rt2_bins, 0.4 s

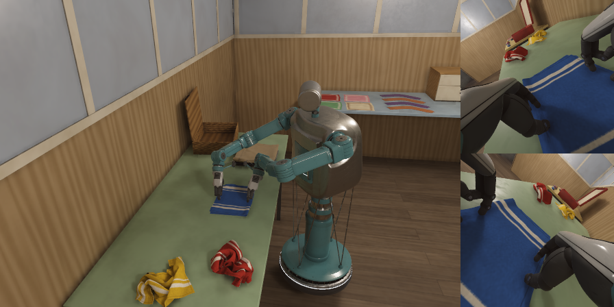R 612 -79 16, -3 2 -100, 50 87 0, 18, tips 14 23 124, 15 70 125, 6 43 74. L 472 1 15, 21 -12 -97, -50 -87 0, 18, tips 15 -24 124, 15 -70 125, 6 -44 74. Base. Camera 1053 1473 1040, -28 -86 -43, -94 33 -3

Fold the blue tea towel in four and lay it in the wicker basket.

0 128 128 126 128 128 128 206 128 128 128 128 128 128 128 128 128 128 128 127 128 128 130 205 128 128 128 128 128 128 128 128 128 128 128 128
